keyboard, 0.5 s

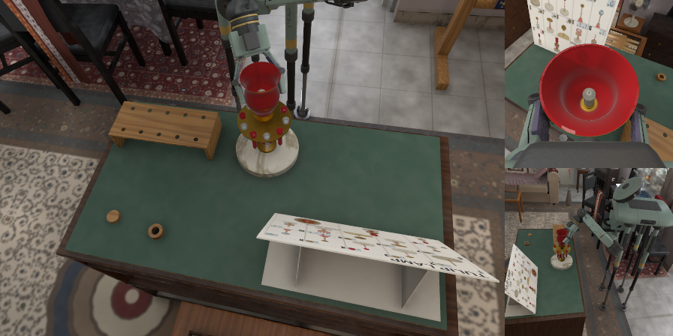R -35 647 554, 18 70 -69, -97 0 -26, 84. Base. Camera 920, -8 88 48, 100 9 0

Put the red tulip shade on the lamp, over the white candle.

> z20
